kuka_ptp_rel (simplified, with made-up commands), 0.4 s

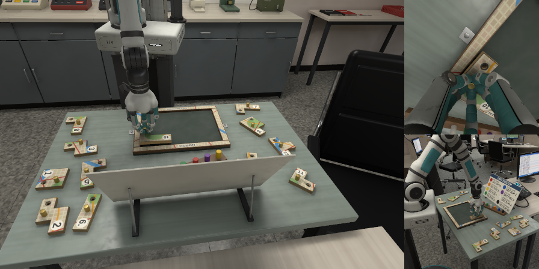R joints -19 34 122 1 23 -68, 465 145 55, 1 1 -100, 5 100 1, 7, tips 0 -12 146, 11 -4 147, 6 9 147, -7 8 147, -11 -4 146. Torso joints 725. Base. Camera 1134 364 568, -79 -2 -62, -6 100 4

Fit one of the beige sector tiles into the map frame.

PTP_REL {A1 0.08, A2 0.80, A3 -0.15, A4 1.94, A5 -0.75, A6 -1.87}
GRIP(0.0)
